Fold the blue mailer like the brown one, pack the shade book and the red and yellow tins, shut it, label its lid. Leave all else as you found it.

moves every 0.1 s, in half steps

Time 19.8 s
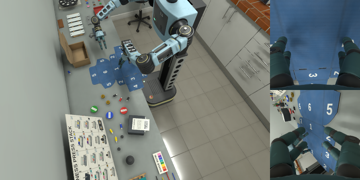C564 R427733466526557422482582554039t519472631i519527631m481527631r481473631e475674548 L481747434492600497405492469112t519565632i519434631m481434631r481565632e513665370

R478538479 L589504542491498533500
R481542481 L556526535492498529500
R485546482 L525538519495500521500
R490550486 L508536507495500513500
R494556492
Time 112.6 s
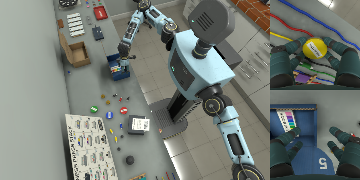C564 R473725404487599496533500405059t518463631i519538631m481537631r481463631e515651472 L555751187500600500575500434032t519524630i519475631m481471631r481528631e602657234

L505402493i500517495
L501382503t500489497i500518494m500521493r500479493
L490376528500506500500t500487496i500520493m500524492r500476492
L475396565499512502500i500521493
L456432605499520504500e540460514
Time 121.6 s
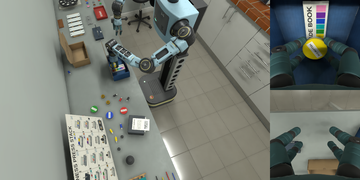C564 R456725508487599496532500405059t518463631i519538631m481537631r481463631e498651576 L452742425493600498532500405032t518524630i519476631m481472631r481528631e517684380

L504560499i503520493m503524492r503476492
L504542499i503520493m503524492r503476492
L503528499i503520493m503524492r503476492
Li503520493m503524492r503476492
Li503520493m503524492r502476492
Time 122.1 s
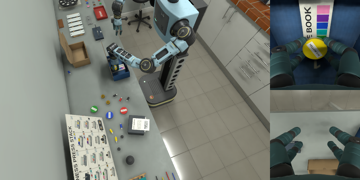C564 R456725508487599496532500405059t518463631i519538631m481537631r481463631e498651576 L452749425493600498532500405032t518524630i519476631m481472631r481528631e518687382

Li503520493m503524492r502476492
Li503520493m502524492r502476492
Li502520493m502524492r502476492
Li502520493m502524492r502476492
Li502520493m502524492r502476492
L503498497i502520493m502524492r502476492
Li502520493m502524492r502476492
Li502520493m502524492r502476492
L505498498i502520493m502524492r502476492
Li502520493m502524492r502476492
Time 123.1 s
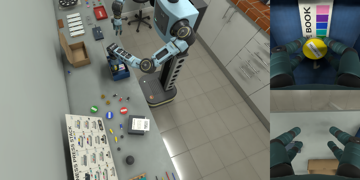C564 R456725508487599496532500405059t518463631i519538631m481537631r481463631e498651576 L452749425493600498532500405032t518524630i519476631m481472631r481528631e518687381

Li502520493m502524492r502476492
L503498499i502520493m502524492r502476492
Lt500490497i502516495m502520494r502480494
Lt500496499i501506498m501508498r501492498
Lt500501500i500499500m500499500r500501500
Lt500503500i500497500m500497500r500503500
L503498499t500505500i500496500m500496500r500505500
Lt500518500i500483500m500485500r500515500
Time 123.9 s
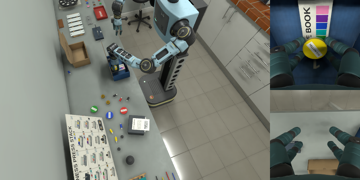C564 R456725508487599496532500405059t518463631i519538631m481537631r481463631e498651576 L452749425493600498532500405040t519528630i519471631m481468631r481532631e519687381

Lt500521500i500480500m500481500r500519500
L503498499t500515500i500485500m500488500r500512500
Lr500505500
hold
Lm500501500
L503498499
L503496499
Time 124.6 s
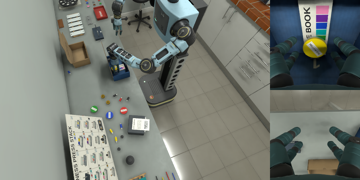C564 R456725508487599496532500405059t518463631i519538631m481537631r481463631e498651576 L452749425493600498532500405075t519546631i519455631m481454631r481546631e518687381

L501488498
L504474501
L527442518503500492500
L559408531505500485500
L575394499e508480452
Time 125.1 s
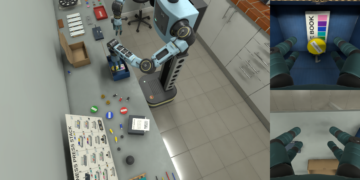C564 R456725508487599496532500405059t518463631i519538631m481537631r481463631e498651576 L457739428497600499532500405075t519546631i519455631m481454631r481546631e518685380

L576402442502500494500e532478416
L568436386498500506500
L558470353495500513500
L554492341492500516500
L553498338491500518500
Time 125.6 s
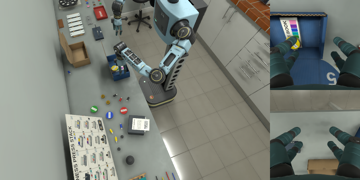C564 R456725508487599496532500405059t518463631i519538631m481537631r481463631e498651576 L469729404490599497532501405075t519546631i519454631m481454631r481546631e531682359

L554498341493500514500
L554498341494500511500
L538502339497508503500
L518506336498520495500
L496510337500532489500
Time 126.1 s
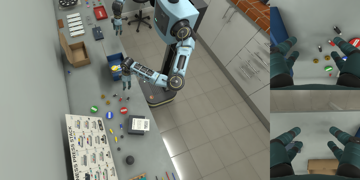C564 R457725508487599496532500405059t518463631i519538631m481537631r481463631e498651576 L477730371486599496526500403075t519546631i519454631m481454631r481546631e553675343

L483508337500542487500
L483502337500550483500
L490496337500554483500
L496502350500552483500
L499516372501546485500
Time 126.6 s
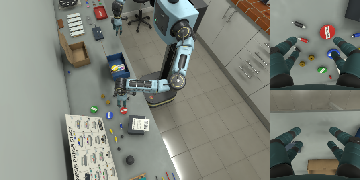C564 R456725508487599496532500405059t518463631i519538631m481537631r481463631e498651576 L474731339497600500492500400075t519546631i519454631m481454631r481546631e553670342

L501544420500532489500
L501566468
L500560500
L501538509
hold
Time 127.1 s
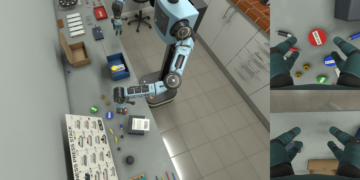C564 R456725508487599496532500405059t518463631i519538631m481537631r481463631e498651576 L474740332501600501481501402075t519546631i519454631m481454631r481546631e549673344

hold
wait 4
L501498503
hold
hold
L503514492t500494500i500505500m500505500r500495500
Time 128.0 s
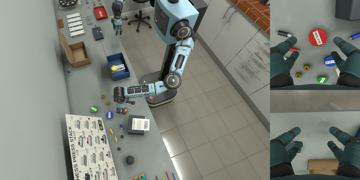C564 R456725508487599496532500405059t518463631i519538631m481537631r481463631e498651576 L474741332500600500481500402075t519546631i519455631m481454631r481546631e548673344

L503528484
L503542486t500494500i500505500
L503548492t500494500i500505500m500505500r500495500
L503552499t500495500i500505500m500505500r500495500e487512512
L504548501t500495500i500505500m500505500r500495500
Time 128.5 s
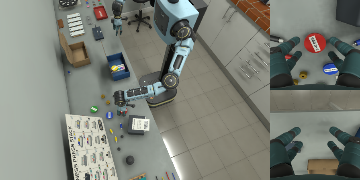C564 R456725508487599496532500405059t518463631i519538631m481537631r481463631e498651576 L474750330501600501481501402058t519536631i519462631m481461631r481539631e547676346

L501534503t500495500i500505500m500505500r500495500
Lt500495500i500505500m500505500r500495500
L502506501t500495500i500505500m500505500r500495500
Lt500495500i500505500m500505500r500495500
Lt500495500i500505500m500505500r500495500
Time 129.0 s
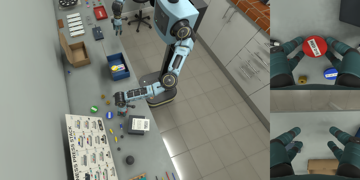C564 R456725508487599496532500405059t518463631i519538631m481537631r481463631e498651576 L474753330500600500481500402044t519529631i519468631m481468631r481532631e545677347

Lt500495500i500505500m500505500r500495500
Lt500496500i500505500m500505500r500495500
Lt500501500i500501500m500501500r500495500
Li500499500r500495500
Lt500494499i500508498m500509498r500492498
Lt500488497i500518495m500518495r500483495
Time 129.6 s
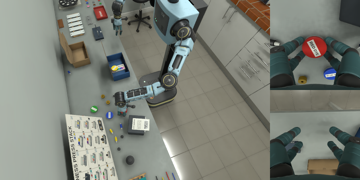C564 R456725508487599496532500405059t518463631i519538631m481537631r481463631e498651576 L474753331500600500481500402041t519528631i519470631m481470631r481528632e546677347

Lt500484495i500525492m500526492r500476492
Lt500490498i500517496m500517496r500484496
hold
hold
L502472501t499490497r500484495
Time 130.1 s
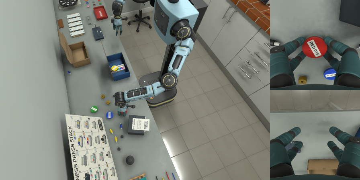C564 R456725508487599496532500405059t518463631i519538631m481537631r481463631e498651576 L474753331500600500481500402037t519525631i519472631m481472631r481526631e546677347

L503442499
L501402490
L502378488499498502500t499489497i500517495m500518495r500483495
L505388527500486506500t499488497i500520494m500520494r500481494
L508416579499470510500t500486496i500522493m500523493r500479493
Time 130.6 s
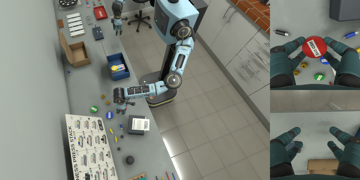C564 R456725508487599496532500405059t518463631i519538631m481537631r481463631e498651576 L474738329499600500482500402036t519525630i519472631m481472631r481526631e550671343

L510454627499456515500i500523493r500478493
L512482653500448517500
L513492662500448517500t499486496e517512500
L512494663501450515500e501514504
L510492663502458513500
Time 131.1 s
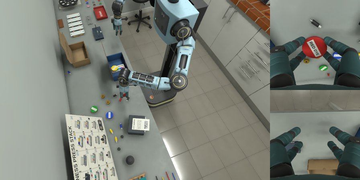C564 R456725508487599496532500405059t518463631i519538631m481537631r481463631e498651576 L475730355489599496513497401036t519525630i519473631m481473631r481526631e556671341

L508492664502466511500
L501494664504476508500
L494496661
L488498659503494497500
L484500658505498493500
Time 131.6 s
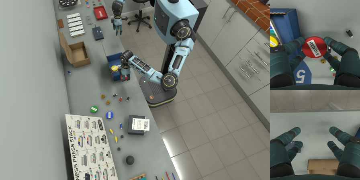C564 R456725508487599496532500405059t518463631i519538631m481537631r481463631e498651576 L475729388484599494532499405036t519525630i519473631m481473631r481526631e544679349

L483498657506500489500
L479500656507500486500
L474498656507502481500
L473498648508502477500
L480498605
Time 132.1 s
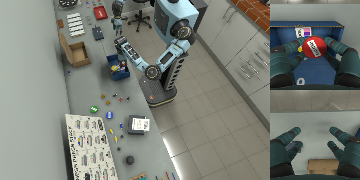C564 R456725508487599496532500405059t518463631i519538631m481537631r481463631e498651576 L470729423496600498532499405036t519525630i519473631m481473631r481526631e524684369

L490498558505500491500
hold
L504498501t499490498i500516496m500516496r500485496
hold
hold
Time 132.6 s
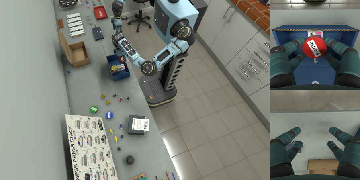C564 R456725508487599496532500405059t518463631i519538631m481537631r481463631e498651576 L468729431500600500532500405037t519525631i519473631m481472631r481526631e520685375

hold
L487520493
L476544489
L481568489
L494580494t500488497i500518495m500519495r500482495
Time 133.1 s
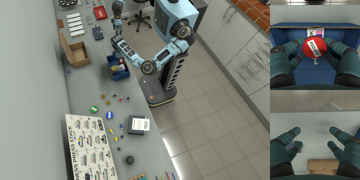C564 R456725508487599496532500405059t518463631i519538631m481537631r481463631e498651576 L465735430500600500532500405037t519526631i519473631m481472631r481526631e520686376

L503578497t500487496i500521494m500521494r500480494
L506570500t500485496i500523493m500523493r500478493
L504550499
L504536499
hold
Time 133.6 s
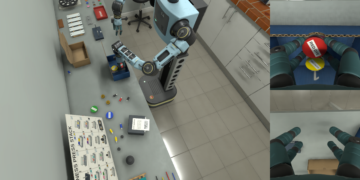C564 R456725508487599496532500405059t518463631i519538631m481537631r481463631e498651576 L465748430500600500532500405036t519525631i519473631m481473631r481526631e522690378

L503508499t499490498i500516496m500516496r500485496
hold
hold
Lt499490497
hold
hold
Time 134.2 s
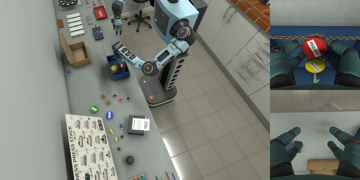C564 R456725508487599496532500405059t518463631i519538631m481537631r481463631e498651576 L465749430500600500532500405036t519525631i519473631m481472631r481526631e522690378

hold
L503498497
hold
hold
hold
R485484476494474498500t500506500i500494500m500494500r500506500 Lt500492498i500512497m500512497r500488497
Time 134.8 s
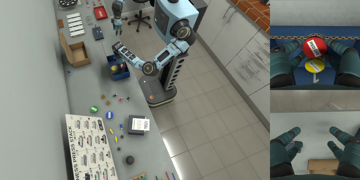C564 R456725508487599496532500405059t518463631i519538631m481537631r481463631e498651576 L466749429500600500532500405036t519525631i519473631m481472631r481526631e523690378

R471470451489450494500t500512500i500488500m500488500r500512500 Lt500497499i500504499m500504499r500496499
R456458433483430494500t500512500i500488500m500488500r500512500 L503498499t500501500i500499500m500499500r500501500
R452454426479422493500t500511500i500488500m500488500r500512500 L503496499t500503500i500497500m500497500r500503500
R451454423477422498500t500505499i500493499m500493499r500507499 L503490499t500505500i500495500m500495500r500505500
R451452423475422500500t500515495i500478493m500478493r500522493 L499480497t500513500i500488500m500488500r500513500
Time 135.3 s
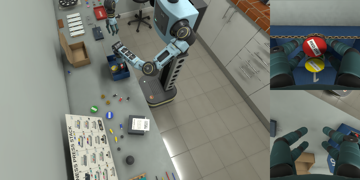C564 R447717494498598479573488433029t518478631i519523631m481522631r481478630e490650570 L465748429500600500532500405045t519530631i519468631m481468631r481530631e523690378

R451454423473422503500t500505499i500493499m500493499r500506499 L469456491m500490500
R450454425470422506500t500514496i500480493m500480493r500519493 L442430484t499507500i500494500m500494500r500507500
R450454425469424510500t500494502i500508503m500508503r500492503e451494453 L466398477500502500500m500499500
R450454425467424514500t500493502e452494451 L515380469502506501500
R453454424465426515500 L552382442507524505500
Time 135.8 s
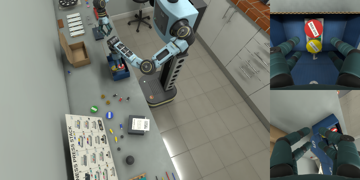C564 R437709481509593463596482478016t518483630i519515629m481514629r481485629e480649561 L460734427500600500531500405062t518539631i519460631m481461631r481539631e519684377

R455452423464428519500 L563400412513544507500
R455454423462430523500 L556420395518564510500e570466387
R456458427462434523500 L548436394521574512500
R467470450472454518500 L540442404522580516500
R482484472 L535444413523580519500
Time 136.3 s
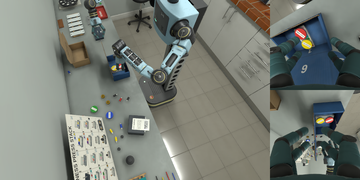C564 R428700465519583447595497530026t518479631i519521631m481520631r481480631e471650549 L471716406494599516485515402062t518539631i519460631m481461631r481539631e533678355

L528446421521578524500
R503496499497498501500 L522448427522578527500
R504498501 L514452431523576531500
L507454432522576533500
L501456432520574539500
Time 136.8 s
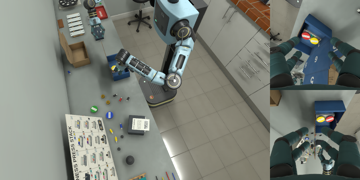C564 R427699464520582446595499532026t518479631i519521631m481520631r481480631e471651548 L474705392488593536433519428062t518539631i519460631m481461631r481539631e548673344

L496458433521572542500
L486456427520570545500
L471458426518564545500
L429476443513546534500
L394496469
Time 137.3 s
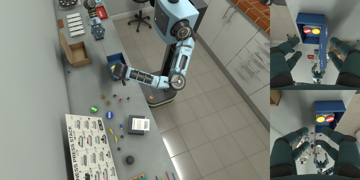C564 R428699464519582446595499532026t518479631i519521631m481520631r481480631e471651548 L466698378483582554406503466062t518539631i519460631m481461631r481539631e552671342

L407508493
L444508503
hold
hold
hold
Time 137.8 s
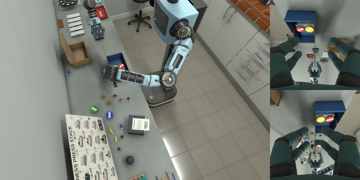C564 R427699464519582446595499532026t518479631i519521631m481520631r481480631e471651548 L457699378483582555405502468062t518539631i519460631m481461631r481539631e541672347

hold
hold
L499500502
R500500500 L499500502
L499500502
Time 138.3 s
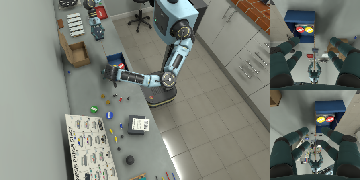C564 R427699464520582446595498532026t518479631i519521631m481520631r481480631e471651548 L456699378483582555405502468062t518539631i519460631m481461631r481539631e541672347

hold
hold
hold
R505512491 L500512511t500494500i500506500m500506500r500494500
R510526482 L497526520t500488500i500512500m500512500r500488500
R513538475 L494538528t500488500i500512500m500512500r500488500
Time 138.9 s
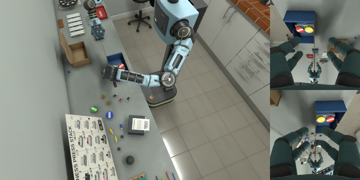C564 R427701463520582446595498532026t518479631i519521631m481520631r481480631e470652547 L456701379483582555405502468052t518534631i519465631m481465631r481535631e540673348

R511540474 L493538527t500488500i500512500m500512500r500488500
R509528480 L495528520t500498500i500505499m500505499r500495499
Lt500487497i500520495m500521494r500479494
R505504498 Lt500497500i500505500m500504500r500496500
Lt500489497i500516495m500517495r500484495
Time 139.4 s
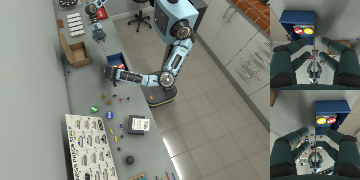C564 R429706459520582446595498532026t518479631i519521631m481520631r481480631e470654546 L454706383483582555405502468019t518519629i519483629m481484629r481516629e540675349

L504498501t500502502i500497502m500497502r500504502
Li500495502m500495502r500505502
hold
hold
R504496501 L504498501
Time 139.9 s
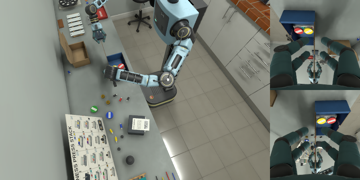C564 R429706459520582446595498532026t518479631i519521631m481520631r481480631e470654546 L454706383483582555405502468024t518520631i519480631m481480631r481520631e540675349

L506498502
Lm500499500
hold
hold
R505512491t500504500i500496500m500495500r500504500e495498490 L499510508499500502500t500494500i500505500m500505500r500495500
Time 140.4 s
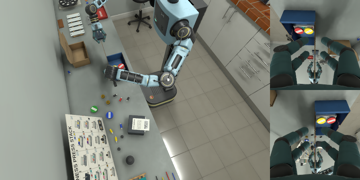C564 R429706459520582446595499532025t518479631i519521631m481520631r481480631e470654546 L455706383483582555405502468025t518520631i519479631m481479631r481520631e540675349

R508524484499500502500 L498522516
R512532479t500504500i500496500 L498532523t500494500i500505500m500505500r500495500
R512534477t500504500i500496500m500495500r500504500 L498536525499500502500t500494500i500505500m500506500r500495500
R512536477499498502500t500504500i500496500m500495500r500504500 L497536527t500494500i500505500m500505500r500495500
R512536477t500504500i500496500 L496532524t500494500i500505500m500505500r500495500
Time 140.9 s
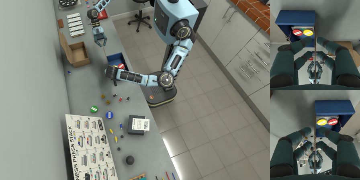C564 R430712455519582446595499532014t518485631i519515631m481514631r481485631e469655543 L454712387482582554405501468009t518511631i519486631m481487631r481514631e540678350

R510524484t500504500i500496500m500495500r500504500 L498524516499500502500t500494500i500505500m500506500r500495500
R507512492499504502500t500504500i500496500m500495500r500504500 L502512511499496502500t500495500i500505500m500505500r500495500
R511504500502524501500t500504500i500496500m500495500 L510504508500476500500i500505500m500506500r500495500
R520500505501546498500t500504500i500496500m500495500r500504500 L518500509501454498500t500499500i500501500m500501500r500495500e544502477
R526498505501562496500t500504500i500496500m500495500r500504500e520480545 L523500512503438497500t500494497i500507497m500507497r500494497e556500473
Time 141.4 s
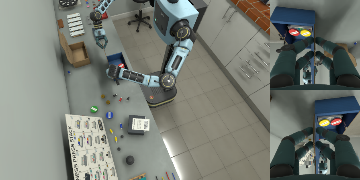C564 R432716453511582444598499518003t518490631i519509631m481508632r481490631e470656545 L454715389474582551411501454000t518507632i519491632m481491632r481507632e543679350

R528498504500568494500t500499500i500496500m500500499e522478546 L526500516506432496500t500489494i500513493m500514492r500488493
R530498500498570493500i500501500m500500499r500504500e516474533 L523500519506430496500t500485492i500519490m500521488r500483490
R529500495498572493500t500505498i500496498m500492497r500503498e513482524 L521498520506428496500r500485492
R530500494496572494500t500512496i500490495m500485494r500509496e509486516 L518498521506428496500i500517491
R531498492496572494500t500517493i500483491m500478489r500515492 L519500526507428498500
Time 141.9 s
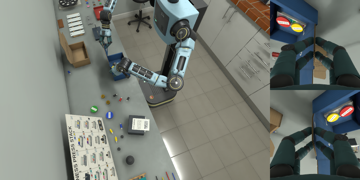C564 R437716453485582445595496469000t518491631i519505630m481508631r481493630e473652552 L458715393455582535444504417000t518506631i519492630m481492631r481505630e553679345

R530500487494572498500m500478489r500516492 L518500528506428500500
R531500485492572499500i500485492 L515502529507428505500
R531502485489572502500 L515502531507428509500
R531504484485572505500 L514504533508430513500
R532506482483570511500 L515506535506430519500
